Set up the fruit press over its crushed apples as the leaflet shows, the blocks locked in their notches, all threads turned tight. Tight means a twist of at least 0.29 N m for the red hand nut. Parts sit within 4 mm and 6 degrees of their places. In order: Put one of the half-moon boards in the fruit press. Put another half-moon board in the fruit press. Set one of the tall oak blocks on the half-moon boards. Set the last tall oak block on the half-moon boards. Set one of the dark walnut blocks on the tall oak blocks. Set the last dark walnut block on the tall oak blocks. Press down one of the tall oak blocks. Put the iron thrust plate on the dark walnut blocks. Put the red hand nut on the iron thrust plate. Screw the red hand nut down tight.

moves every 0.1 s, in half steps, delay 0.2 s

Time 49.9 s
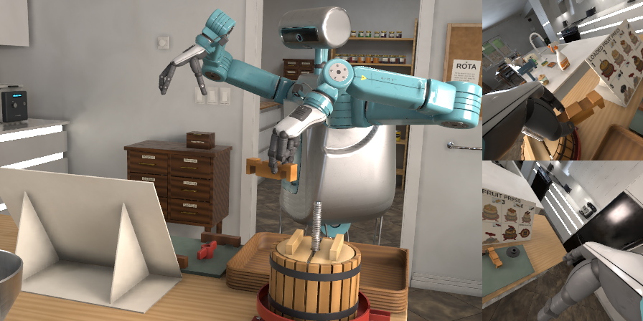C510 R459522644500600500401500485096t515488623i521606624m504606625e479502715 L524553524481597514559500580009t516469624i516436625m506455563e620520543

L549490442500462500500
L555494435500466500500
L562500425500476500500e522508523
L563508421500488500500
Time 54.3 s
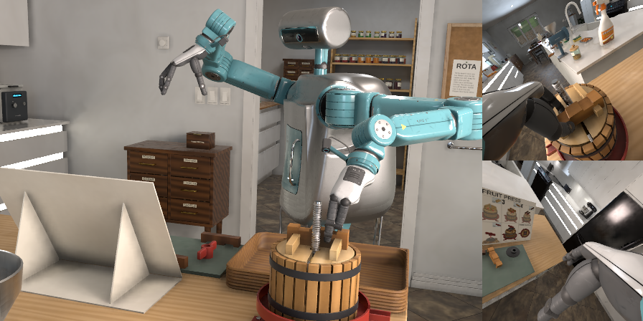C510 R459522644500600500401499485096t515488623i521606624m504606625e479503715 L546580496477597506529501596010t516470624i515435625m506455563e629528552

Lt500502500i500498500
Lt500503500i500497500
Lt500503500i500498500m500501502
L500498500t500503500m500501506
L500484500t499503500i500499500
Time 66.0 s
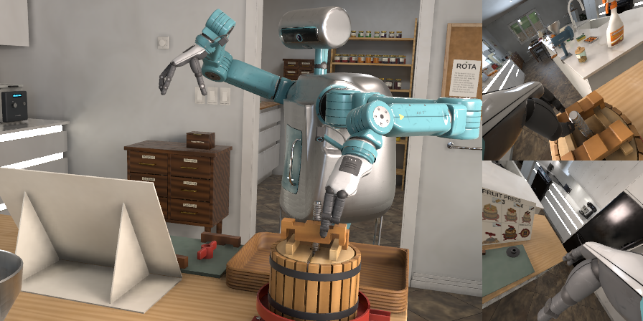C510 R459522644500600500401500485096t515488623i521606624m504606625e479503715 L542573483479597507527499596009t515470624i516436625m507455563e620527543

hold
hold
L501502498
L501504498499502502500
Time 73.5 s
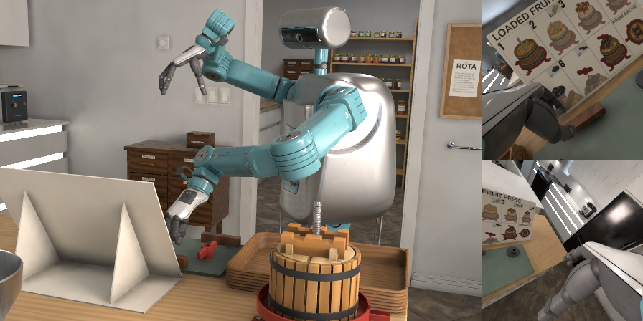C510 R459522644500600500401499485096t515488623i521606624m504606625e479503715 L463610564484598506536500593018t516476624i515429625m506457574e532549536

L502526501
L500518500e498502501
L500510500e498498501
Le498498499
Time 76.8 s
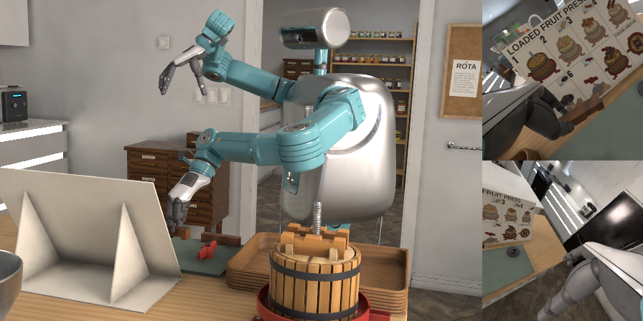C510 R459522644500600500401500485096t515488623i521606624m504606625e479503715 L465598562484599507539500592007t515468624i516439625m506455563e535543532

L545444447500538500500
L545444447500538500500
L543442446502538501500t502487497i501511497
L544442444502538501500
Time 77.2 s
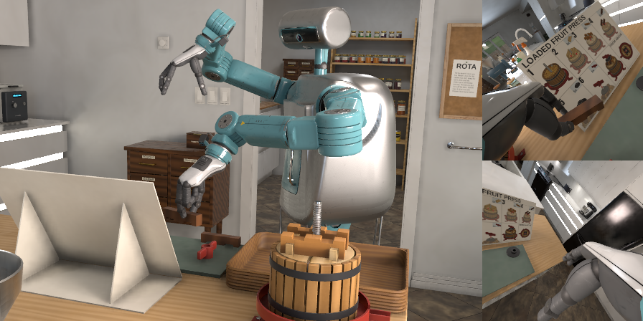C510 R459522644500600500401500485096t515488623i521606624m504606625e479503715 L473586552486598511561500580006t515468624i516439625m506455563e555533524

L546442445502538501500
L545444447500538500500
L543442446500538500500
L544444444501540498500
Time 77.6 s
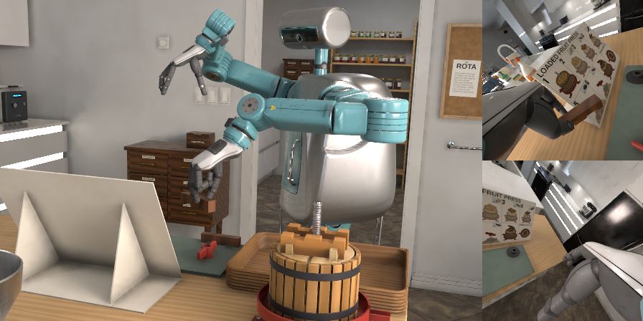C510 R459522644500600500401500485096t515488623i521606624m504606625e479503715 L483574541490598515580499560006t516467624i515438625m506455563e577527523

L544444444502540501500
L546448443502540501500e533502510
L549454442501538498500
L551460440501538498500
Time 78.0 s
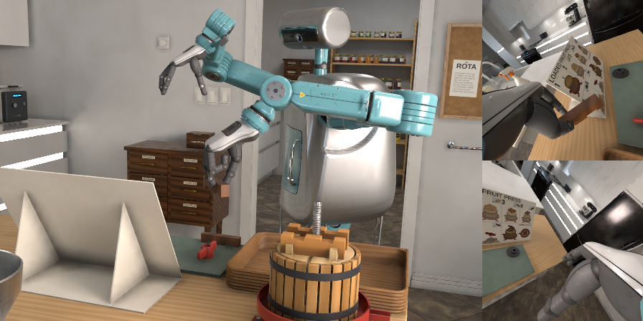C510 R459522644500600500401500485096t515488623i521606624m504606625e479503715 L493562529494598518593499536006t516467624i515437625m506455563e591524526

L552466438500540500500
L554472437500540500500
L555478435501540498500
L558484432501538498500
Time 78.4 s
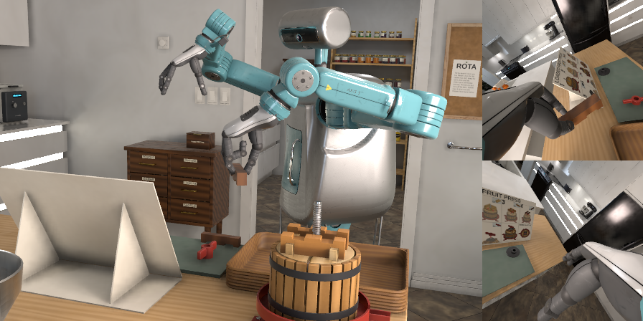C510 R459522644500600500401500485096t515488623i521606624m504606625e479503715 L504553517499598520600499509006t516467624i515437625m506455563e594525527

L561490429499536498500
L567496422499526498500
L568504420499516498500
L560524432
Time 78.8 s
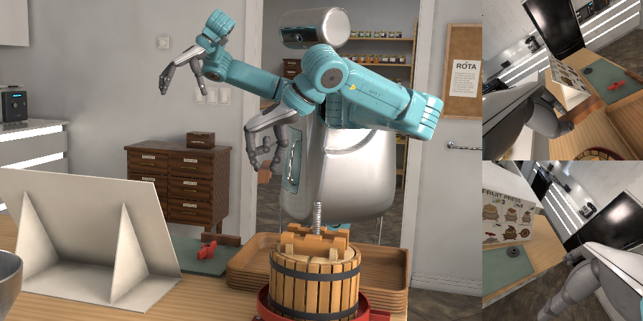C510 R459522644500600500401499485096t515488623i521606624m504606625e479503715 L516549503504598520598499482006t516467624i515437625m506455563e591525526

L546548451499502498500
L530564471
L514566488
L505560497
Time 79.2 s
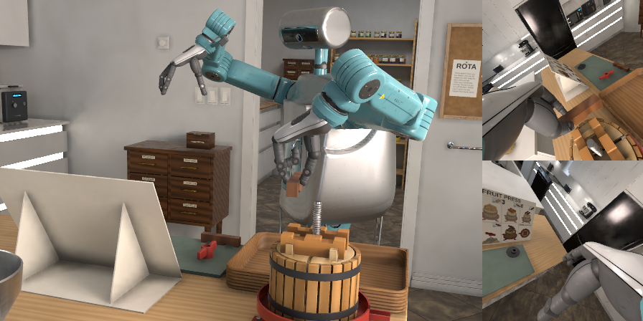C510 R459522644499600500401499485096t515488623i521606624m504606625e479503715 L529553489506598519597499475006t516467624i515437625m506455563e588525525

L504550499
L504536499
L502524499
L500514500
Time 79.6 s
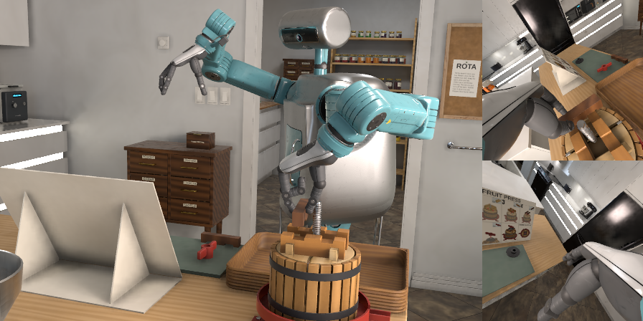C510 R459522644500600500401500485096t515488623i521606624m504606625e479503715 L531566487507598519597498475006t516467624i515437625m506455563e591525526

hold
hold
hold
Lt500489496i502513496
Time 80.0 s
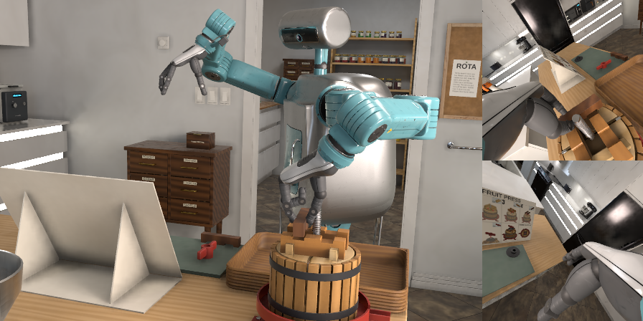C510 R459522644500600500401500485096t515488623i521606624m504606625e479503715 L531569487507598519597498475006t516467624i515437625m506455563e591526526

hold
hold
L500500500502504501500
L498504499503510503500
L496508499503510505500
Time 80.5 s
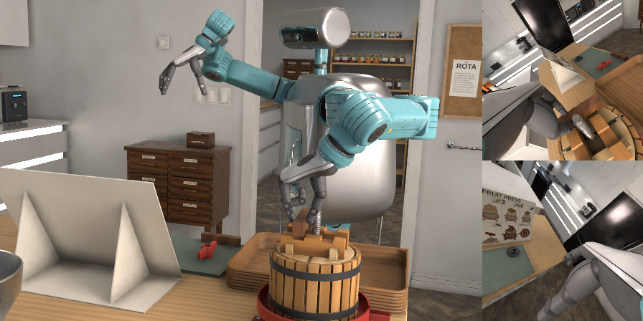C510 R459522644500600500401500485096t515488623i521606624m504606625e479503715 L531569487507598519597498475006t515468624i515438625m506455563e591526526

L498510499
L500510500
L502510501
L500510500
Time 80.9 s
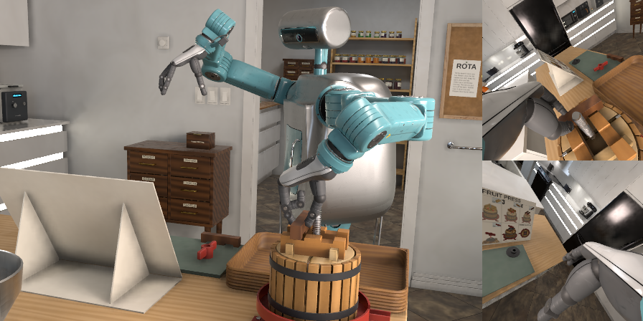C510 R459522644500600500401500485096t515488623i521606624m504606625e479503715 L531571487505598520595501470006t515468624i515438625m506455563e589526525

L500508500
L500508500
L500508500
L500506500
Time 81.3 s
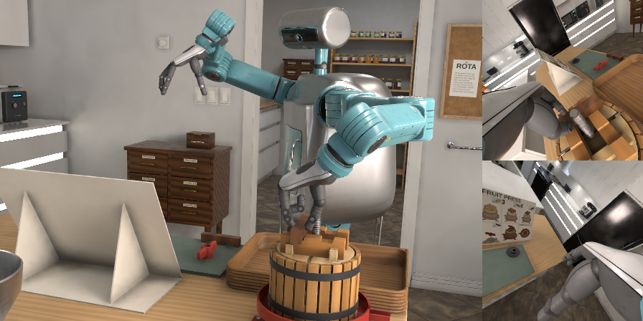C510 R459522644500600500401500485096t515488623i521606624m504606625e479503715 L531573487505598520595501470006t515468624i515438625m506455563e589526525

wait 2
Lt500494498i501506498
Lt500500501i500500501
Lt500501500i500499500
Lt500501500i500499500
Lt500502499i500498499
Lt500503500i500497500
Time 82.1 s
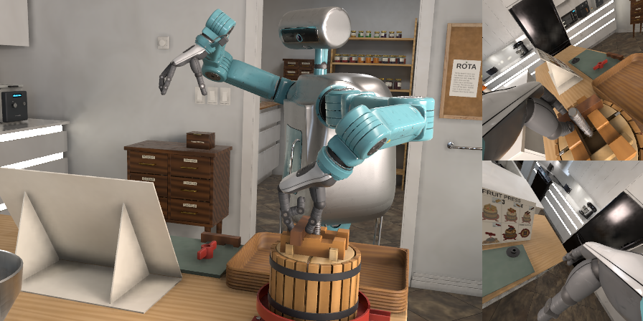C510 R459522644500600500401500485096t515488623i521606624m504606625e479503715 L531574487505598520595501470009t515469624i515436626m506455563e589526525

Lt500504500i500496500
Lm500500502
Lm500500506
Lt500501500
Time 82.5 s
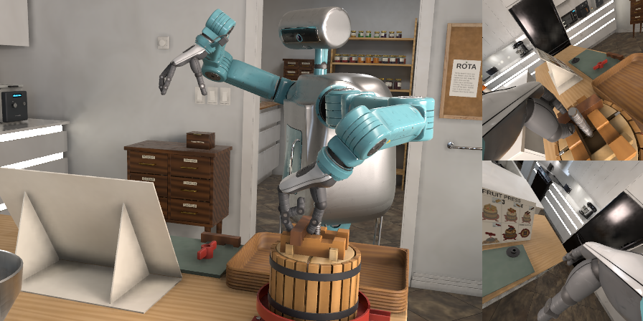C510 R459522644500600500401500485096t515488623i521606624m504606625e479503715 L531574487505598520595501470014t515473624i515433626m506455563e589526525

L500492500m500500504
L500478500m500502505
L500460500
L500444500m500501504
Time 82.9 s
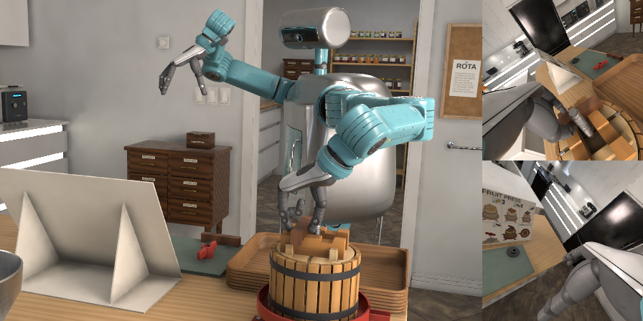C510 R459522644500600500401500485096t515488623i521606624m504606625e479503715 L531573487505598520595501470015t515474624i515431626m506455569e589526525

L497432510t500503501i500498500e497502497
L489426528
L479440554500506500500m500499501
L469470583501516498500
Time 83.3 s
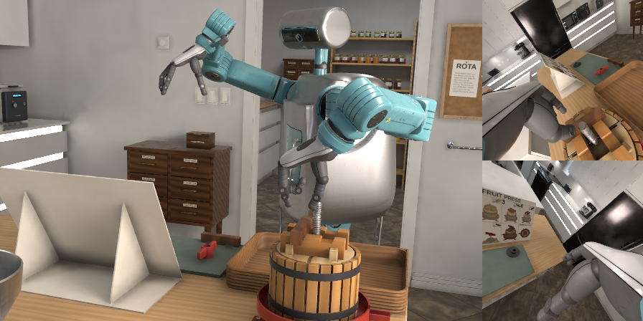C510 R459522644500600500401500485096t515488623i521606624m504606625e479503715 L530561489505598520595501470016t515475624i515430626m507457574e589526525

L464496598500524500500
L464510600500532500500
L465516596502536501500
L463518595502538501500
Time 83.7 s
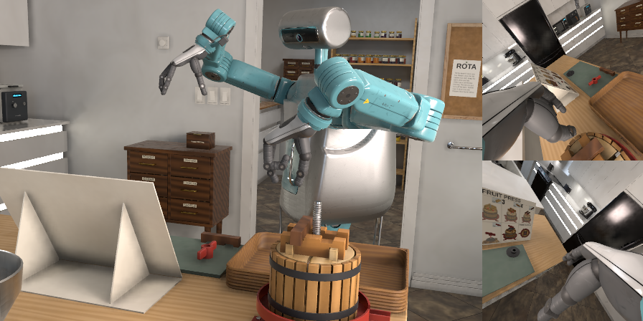C510 R459522644500600500401500485096t515488623i521606624m504606625e479503715 L524555506508598518591500458019t515477625i515429626m507456574e593526527

L464524593502538501500
L466528592502538501500
L467532590500540500500
L467536590499538502500
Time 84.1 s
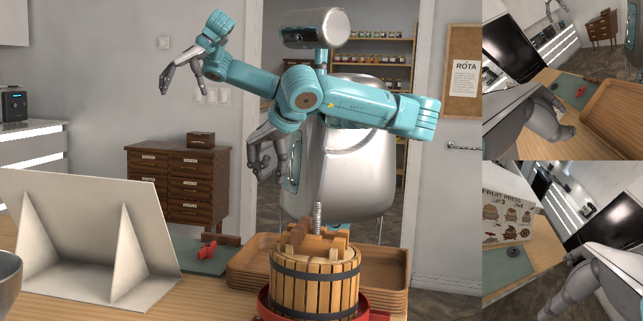C510 R459522644500600500401500485096t515488623i521606624m504606625e479503715 L516559525513598515576500435019t515477625i515429626m507456574e591526526

L467540588501538502500
L468542586502538501500
L468542586500538500500
L467540588499538502500
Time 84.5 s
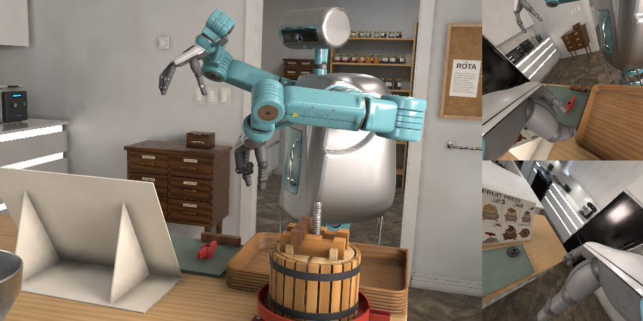C510 R459522644499600500401499485096t515488623i521606624m504606625e479503715 L510567544516598511555500416019t515477625i515429626m507456574e584526524

L467540588500538500500
L468540586500538500500
L470540587501538502500e415510506
L470540587501536502500
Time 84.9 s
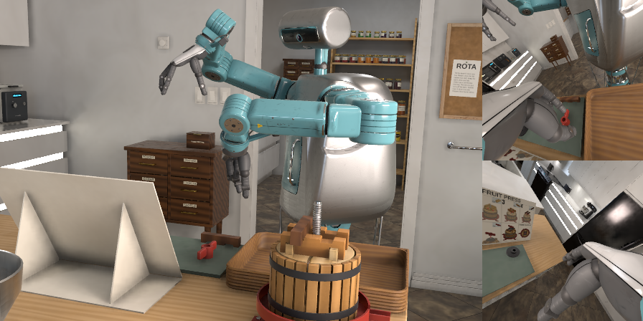C510 R459522644499600500401499485096t515488623i521606624m504606625e479503715 L503576562519598505530499405019t515477625i515429626m507456574e569528522

L468540586499536502500
L467542588500538500500
L467542588500538500500
L470540587499538502500
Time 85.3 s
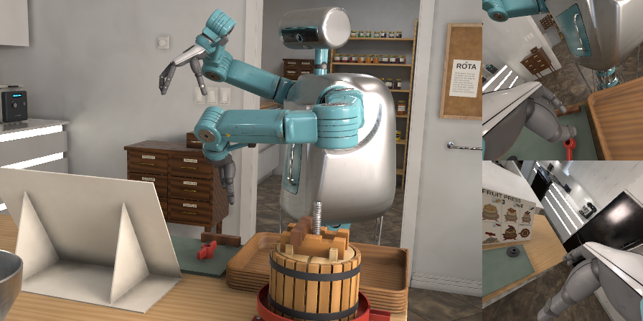C510 R459522644499600500401499485096t515488623i521606624m504606625e479503715 L496584580519598500503500400019t515477625i515429626m507456574e550531525

L470540585501536502500
L471542581501530502500e417520554
L475546570501524502500
L479548554499516502500
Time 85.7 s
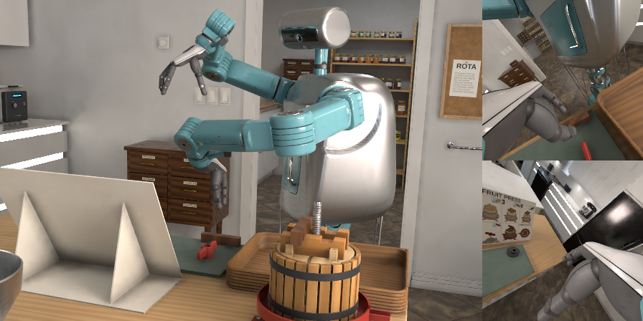C510 R459522644499600500401499485096t515488623i521606624m504606625e479503715 L489593598518598495476500403019t515477625i515429626m507456574e530537534

L487552538
L493550523
L497542510
L499532504
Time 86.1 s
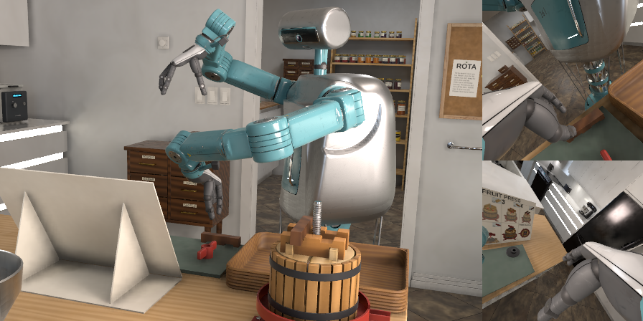C510 R459522644499600500401499485096t515488623i521606624m504606625e479503714 L485603608517598493467499406019t515477625i515429626m507456574e518542543

L498520501
L500510500
L500502500
hold
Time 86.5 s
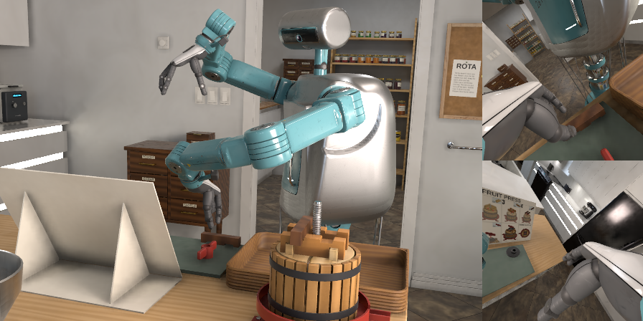C510 R459522644499600500401499485096t515488623i521606624m504606625e479503715 L485609609517598494467499406019t515477625i515429626m507456574e517545545

hold
L500512500502502501500
L500524500
L500532500
L500530500
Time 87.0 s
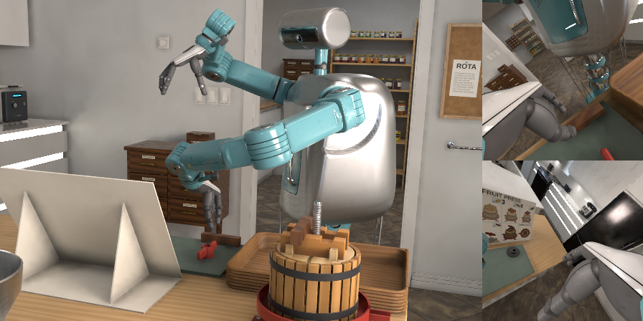C510 R459522644500600500401499485096t515488623i521606624m504606625e479503715 L485610609517598494467500406019t515477625i515429626m507456574e517546545

L500526500e498506506
L500520500
hold
L500504500
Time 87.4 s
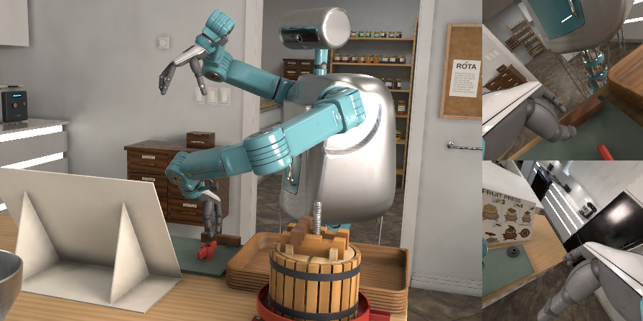C510 R459522644500600500401500485096t515488623i521606624m504606625e479503715 L485616609517598494466500406019t515477625i515429626m507456574e517549547

hold
Lt501492500i500506500
Lt500487500i500512500
Lt500493500i500512500
Lt500494499i500507499
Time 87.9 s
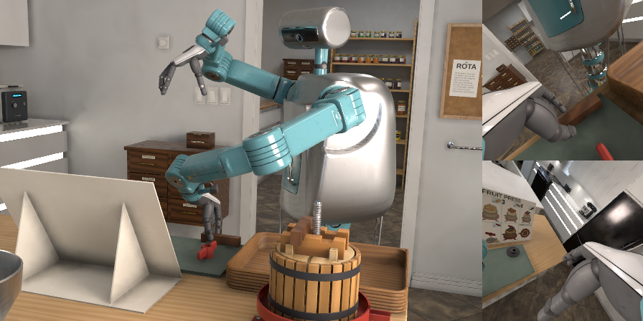C510 R459522644500600500401500485096t515488623i521606624m504606625e479503715 L485618609516598494466500406017t515475625i515430626m507456574e517549547

Lt501495498
Lt501489497i501508497m500500497
Lt501485495i502513495
Lm500500497
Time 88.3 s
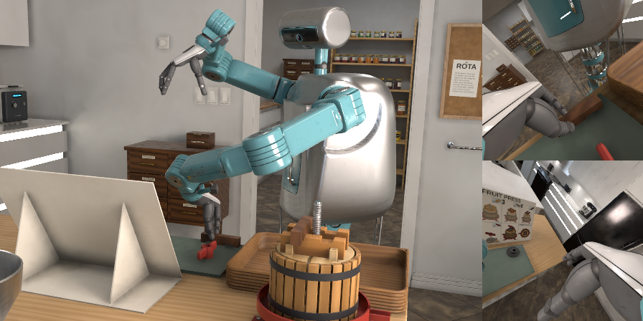C510 R459522644500600500401500485096t515488623i521606624m504606625e479503715 L485618609516598494466500406007t515469625i515438626m507456574e517549547

Lt501485495i502514495m500500497
Li502514496m500500497
L500496500m500500497
L500488500
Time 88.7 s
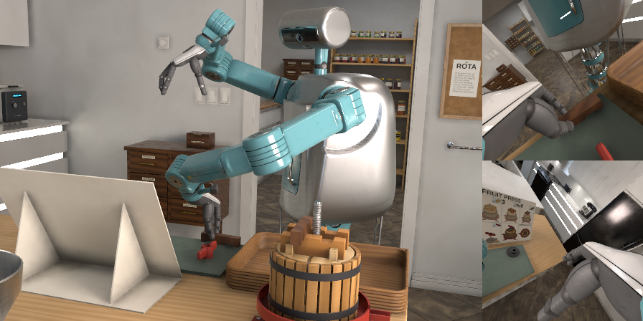C510 R459522644500600500401500485096t515488623i521606624m504606625e479503715 L485618609516598494466500406005t515467624i515438625m507456570e517549547

L500476500m500500497
L500464500
L500456500
L500456500t502486496m500500497
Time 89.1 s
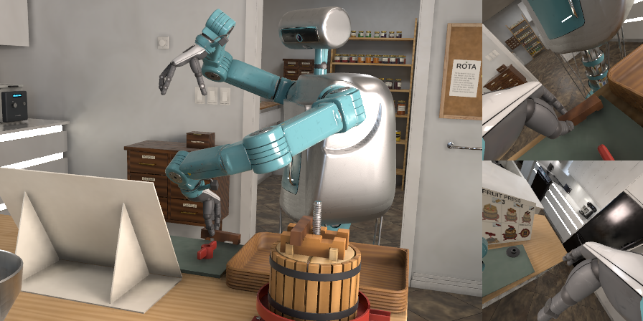C510 R459522644500600500401500485096t515488623i521606624m504606625e479503715 L485614609516599494466500406005t515467624i515438626m507456567e517548547

L500466500
L500484500
Lm500499498
hold
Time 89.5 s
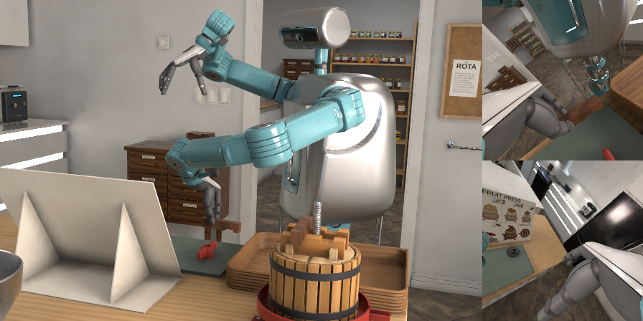C510 R459522644500600500401500485096t515488623i521606624m504606625e479503715 L485606609516599494466500406005t515467624i515438626m507456564e517545545

hold
L501484498
L504468495
L508454480500496500500e518470476
L517446463500490500500
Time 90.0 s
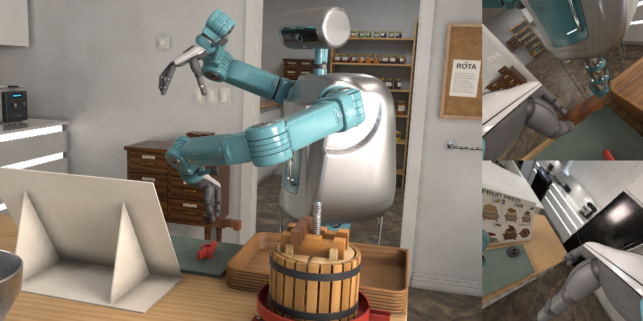C510 R459522644500600500401500485096t515488623i521606624m504606625e479503715 L485604609516598494466500406006t515467624i515438626m507455562e517544545

L529446440501480498500
L536450423501472498500
L540452414501466498500
L541452412501462498500
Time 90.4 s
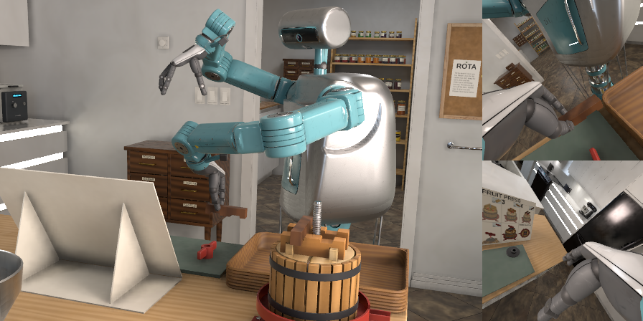C510 R459522644500600500401500485096t515488623i521606624m504606625e479503715 L489594599517598496476500403006t515467624i515438626m507455562e525538537

L541452412501460498500
L541452412501460498500
L541452412501462498500
L541452412501462498500
